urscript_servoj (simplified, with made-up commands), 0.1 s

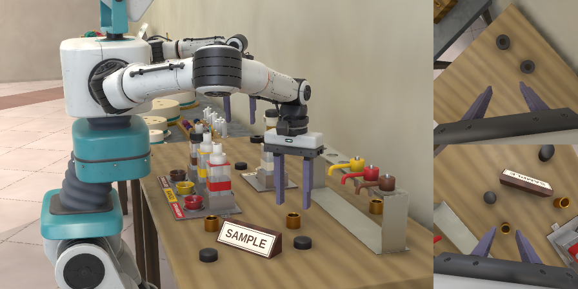R joints 113 58 -124 108 -82 73 1, 437 -305 885, 0 0 -100, -70 71 0, 56. L joints 91 59 -86 93 85 -95 -91, 499 369 938, 5 9 -99, 82 -57 -1, 76. Torso joints 342. Base. Camera -25 -1520 1364, 22 94 -25, 97 -23 -3
right: servoj([1.9754, 1.0099, -2.1600, 1.8796, -1.4389, 1.2806, 0.0123])
right: rq_move(144)
left: servoj([1.5853, 1.0311, -1.5013, 1.6253, 1.4763, -1.6576, -1.5948])
left: rq_move(103)
set_torso([0.342])
set_base([0.000, 0.000, 0.0000])

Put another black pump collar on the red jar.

left: servoj([1.5520, 0.9941, -1.5066, 1.4191, 1.4149, -1.5958, -1.7356])
set_base([0.000, 0.000, -0.0001])
